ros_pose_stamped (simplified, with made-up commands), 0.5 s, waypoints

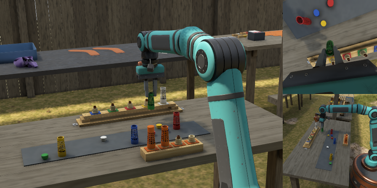R 786 78 131, 0 0 -100, 1 100 0, 23. Camera -786 497 634, 93 -22 -30, -24 -97 -3
pose: {position: {x: 0.7863, y: 0.0782, z: 0.1311}, orientation: {x: -0.003, y: -1.000, z: 0.002, w: 0.001}}
gripper: {position: 0.0233}

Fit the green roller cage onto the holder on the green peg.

pose: {position: {x: 0.8641, y: 0.2015, z: 0.1561}, orientation: {x: 0.002, y: -1.000, z: -0.003, w: 0.003}}
gripper: {position: 0.0204}
